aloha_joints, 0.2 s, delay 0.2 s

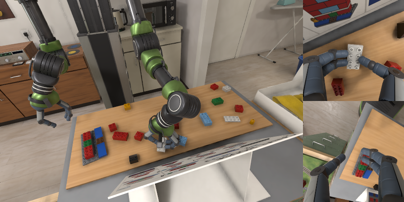R joints -23 1 112 -39 -99 -116, 473 -131 121, 0 0 -100, -61 79 0, 37, tips 0 -28 146, 12 26 146, -12 27 147. L joints 12 30 56 35 -106 63, 603 272 25, -1 0 -100, -33 -95 1, 21, tips 0 19 129, 12 -19 130, -12 -19 130. Torso joints 728. Camera 941 230 547, -76 4 -64, 13 99 -9
[0.212, 0.520, 0.976, 0.612, -1.853, 1.094, 0.17, 0.000, 0.019, 0.129, 0.012, -0.019, 0.130, -0.012, -0.019, 0.130, -0.395, 0.026, 1.949, -0.679, -1.721, -2.026, 0.30, 0.000, -0.028, 0.146, 0.012, 0.026, 0.146, -0.012, 0.027, 0.147, 0.728]

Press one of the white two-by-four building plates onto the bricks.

[0.083, 0.408, 1.236, 0.700, -1.792, 1.418, 0.05, 0.000, 0.014, 0.126, 0.012, -0.015, 0.129, -0.012, -0.015, 0.129, -0.395, 0.026, 1.949, -0.678, -1.721, -2.026, 0.30, 0.000, -0.028, 0.146, 0.012, 0.026, 0.147, -0.012, 0.027, 0.147, 0.728]
